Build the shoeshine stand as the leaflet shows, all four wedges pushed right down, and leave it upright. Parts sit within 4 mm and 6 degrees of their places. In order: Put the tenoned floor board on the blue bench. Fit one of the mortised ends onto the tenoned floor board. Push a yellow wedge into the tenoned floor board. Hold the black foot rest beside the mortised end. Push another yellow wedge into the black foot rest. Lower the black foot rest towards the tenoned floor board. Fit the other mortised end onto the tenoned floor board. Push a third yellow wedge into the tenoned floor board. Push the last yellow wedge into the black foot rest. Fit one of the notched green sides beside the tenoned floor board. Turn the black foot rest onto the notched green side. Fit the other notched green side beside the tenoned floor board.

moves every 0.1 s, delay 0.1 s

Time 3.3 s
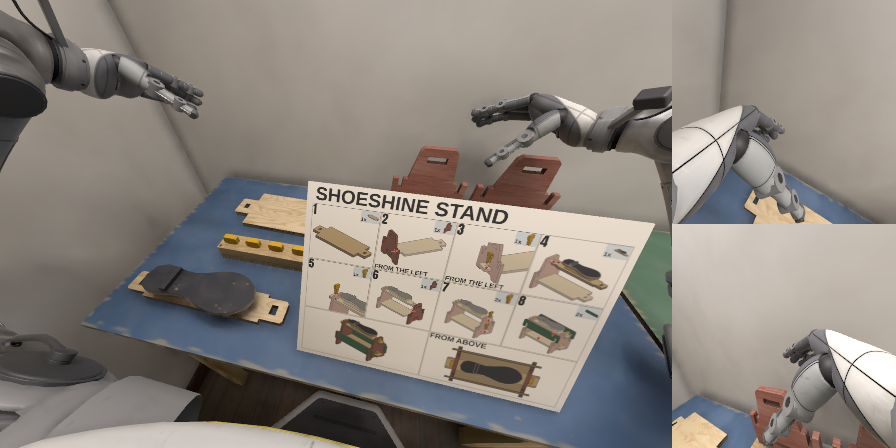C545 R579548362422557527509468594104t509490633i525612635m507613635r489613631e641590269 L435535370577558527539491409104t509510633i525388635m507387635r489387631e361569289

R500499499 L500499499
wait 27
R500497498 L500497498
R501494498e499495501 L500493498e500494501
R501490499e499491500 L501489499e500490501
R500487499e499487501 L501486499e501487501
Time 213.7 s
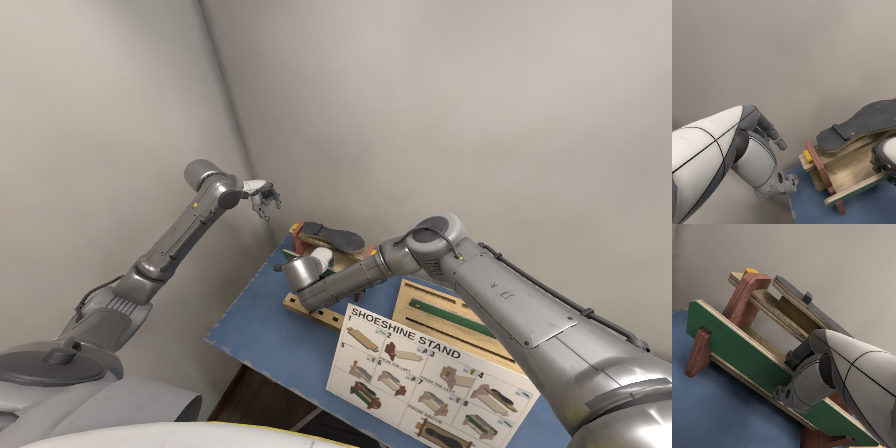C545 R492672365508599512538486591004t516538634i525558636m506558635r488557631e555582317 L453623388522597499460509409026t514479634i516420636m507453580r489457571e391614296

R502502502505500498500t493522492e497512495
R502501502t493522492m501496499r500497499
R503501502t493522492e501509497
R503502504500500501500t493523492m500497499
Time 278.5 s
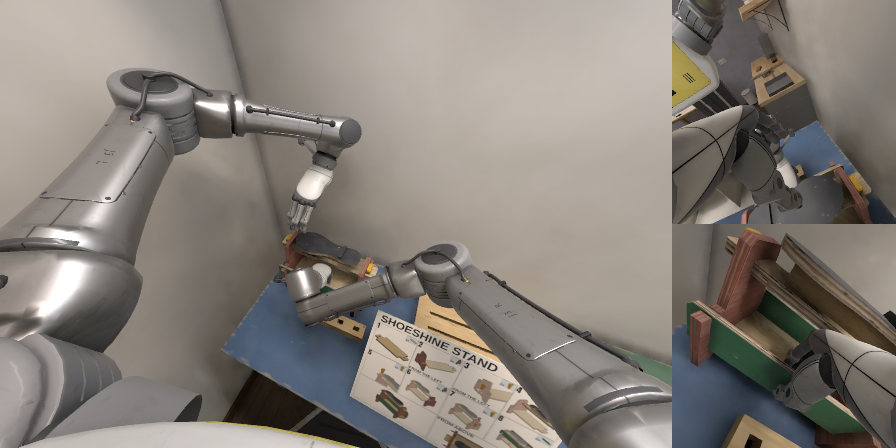C545 R489682353498600500539501592004t517539633i525559635m506560635r489559631e560596311 L482609368485599506539500592083t511499634i525399635m506399635r489399632e434532344

Rt495520492
Rt495520492
Rt495520492
R501500499t496512496i498492497m500497499r500498499
Rt499502500i500499500m500499500r500499500
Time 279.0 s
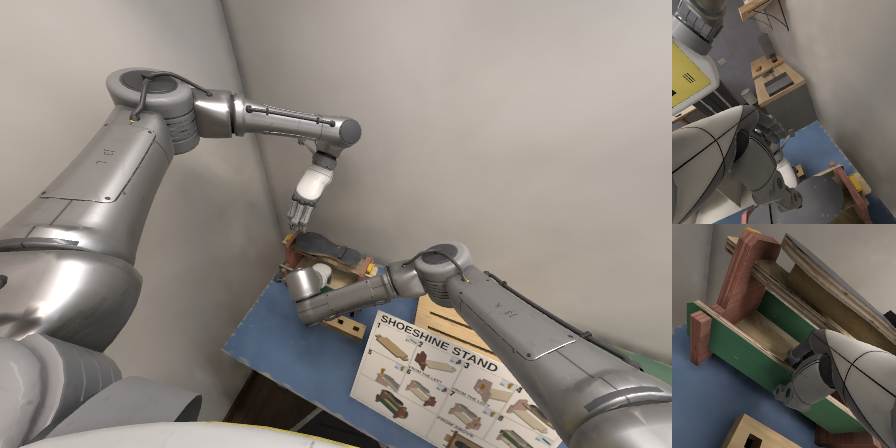C545 R489682353498600500539501592004t517539633i525559635m507560635r489559631e560596311 L482609368485599506539500592083t511499634i525399635m506399635r489399632e434532345

Rt500499500i500501500m500501500r500501500
hold
Rt500500499i500501500m500501500r500501500
Rt500499500i500501500m500501500r500502500
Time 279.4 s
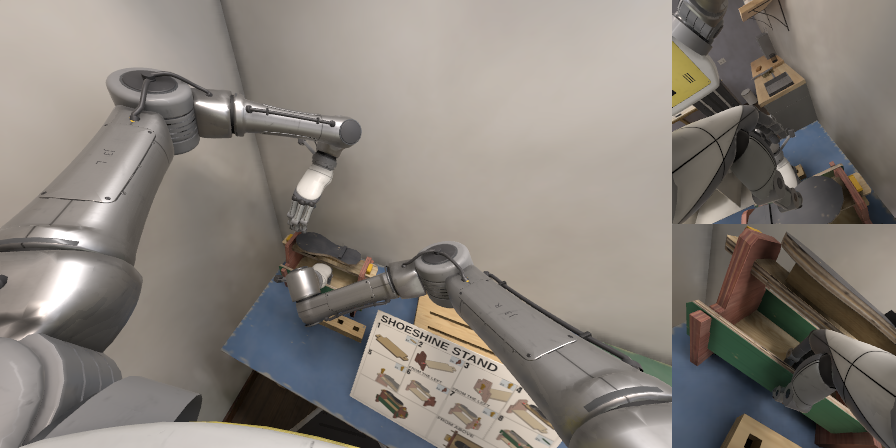C545 R489682353498600499539501592008t516537634i526561635m507561635r489560631e560596311 L482609368485599506539500592083t511499634i525399635m506399635r489399632e434532344

Rt499496500i500504500m500505500r500504500
Rt499492500i500509500m500510500r500509500
Rt498490500i500512500m500512500r500513500
Rm500509500
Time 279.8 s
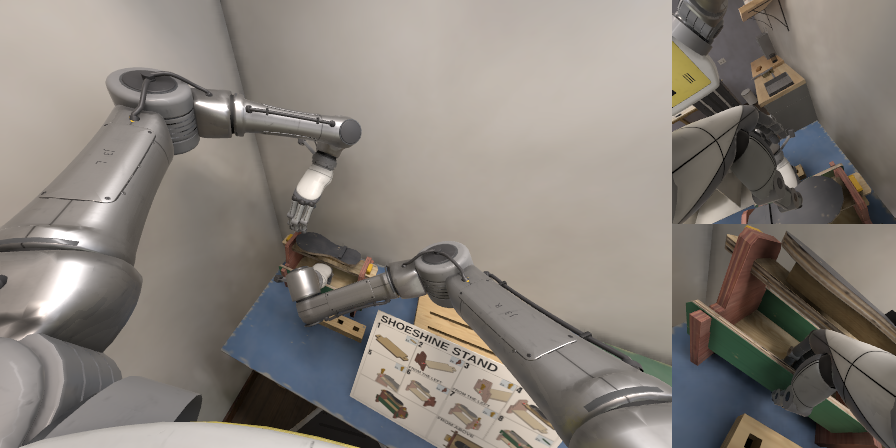C545 R489682353498600499539502592024t515530634i526570635m507570635r489569631e560596311 L482609368485599506539500592083t511499634i525399635m506399635r489399632e434532344

Rt499497500i499505500
hold
hold
R501499499501500500500
hold
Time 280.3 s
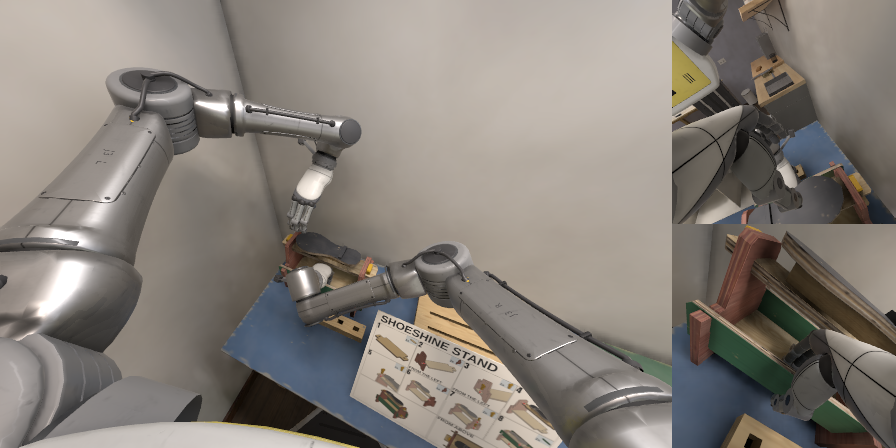C545 R489682353498600499539502592032t515527634i525575635m507575635r489575631e560596311 L482609368485599506539500592083t511499634i525399635m506399635r489399632e434532344

R500499498501500499500
hold
R501499498501500500500
R501499498502500500500
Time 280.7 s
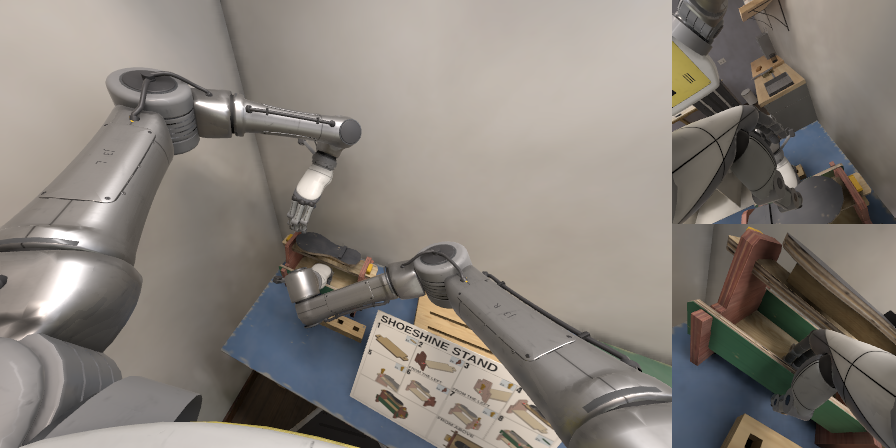C545 R489682353499600500539500592032t515527634i525575635m507575635r489575631e559596311 L482609368485599506539500592083t511499634i525399635m506399635r489399632e434532344

hold
R500499498501500499500
hold
R500498498501500500500
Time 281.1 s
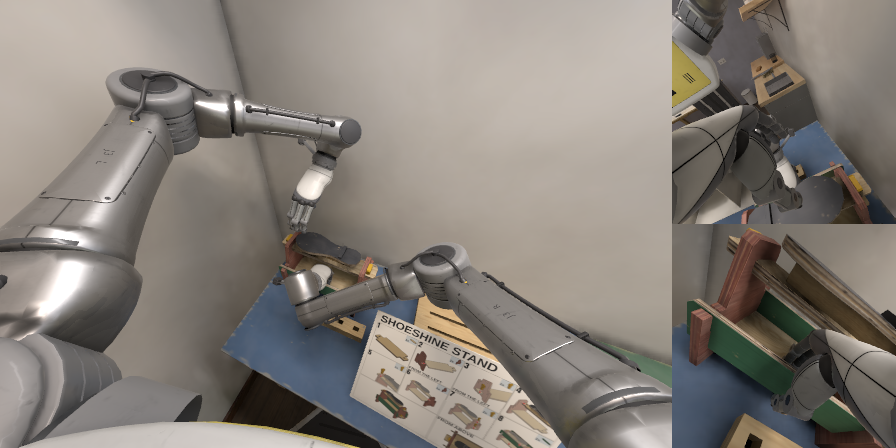C545 R489682352500600502539498592032t515527634i525575635m507575635r489575631e559597310 L482609368485599506539500592083t511499634i525399635m506399635r489399632e434532344

R500498498502500500500
R500499498502500499500
R500499498502500499500
R500498498503500499500
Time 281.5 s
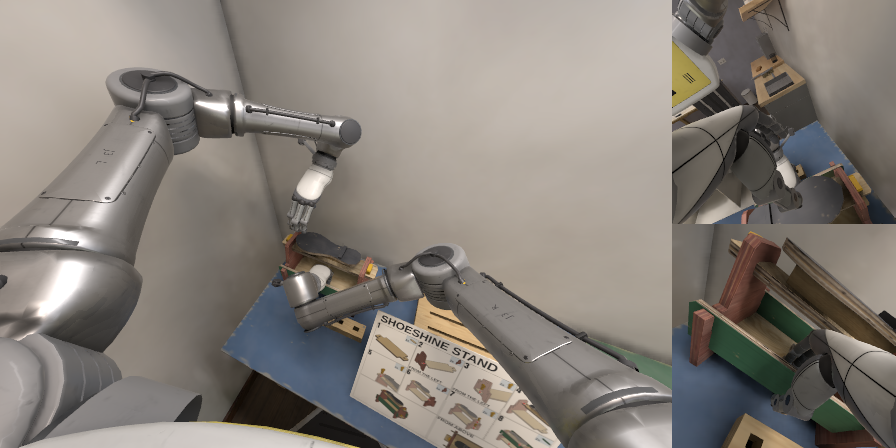C545 R488682352501600505539496592032t515527634i525575635m507575635r489575631e558597310 L482609368485599506539500592083t511499634i525399635m506399635r489399632e434532344

R500496497503500499500
R500495497503500499500e497496502
R501493497503500498500
R501491498504500498500
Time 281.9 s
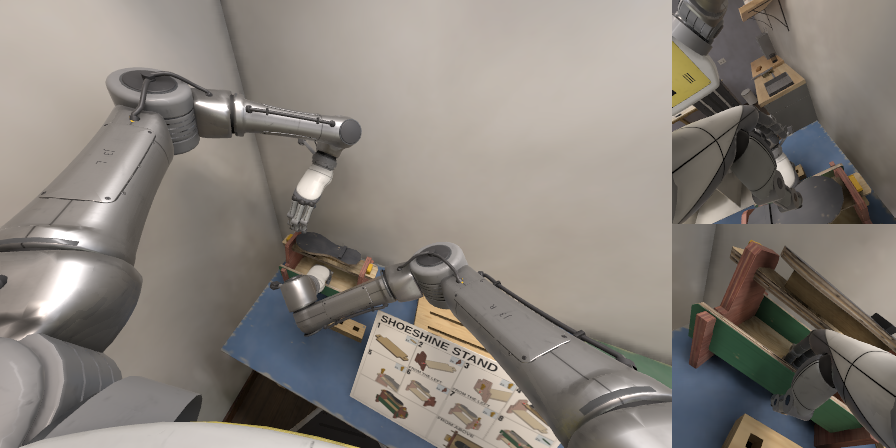C545 R488680352502600509539491592032t515527634i525575635m507575635r489575631e557596310 L482609368485599506539500592083t511499634i525399635m506399635r489399632e434532344

R500490498505500498500
R500489496505500497500
R499486495505500497500
R498481493505500498500
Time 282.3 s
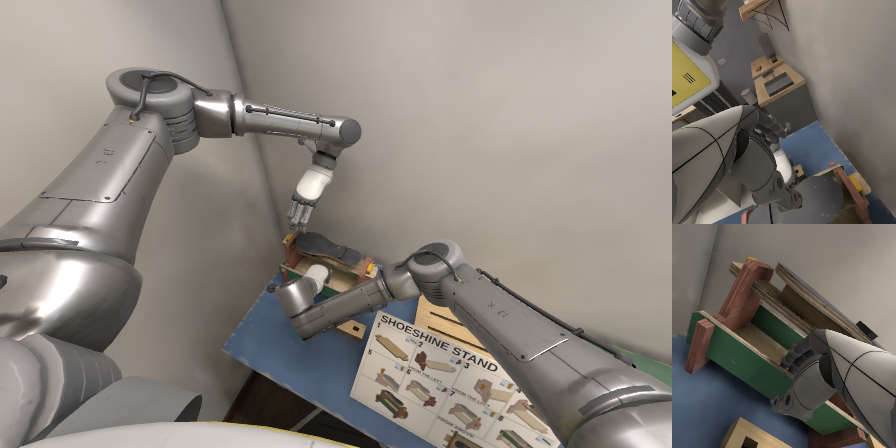C545 R488676351506599516539483591032t515527634i525575635m507575635r489575631e556595311 L482609368485599506539500592083t511499634i525399635m506399635r489399632e434532344

R495475488e498490505
R496469484500500500500e501486507
R500462483497500501500e508485508
R506456483495501501500e516483509
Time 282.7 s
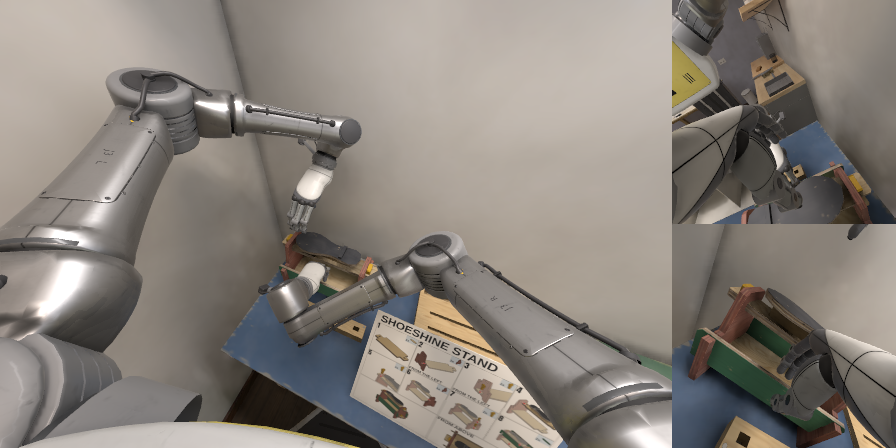C545 R487664346507598519538480590032t515527634i525575635m507575635r489575631e556591313 L482609368485599506539500592083t511499634i525399635m506399635r489399632e434532344

R513452482494501502500e522479510
R517450482493500502500e525471512
R518451482493500502500e521455515
R517456484493501501500e516445515
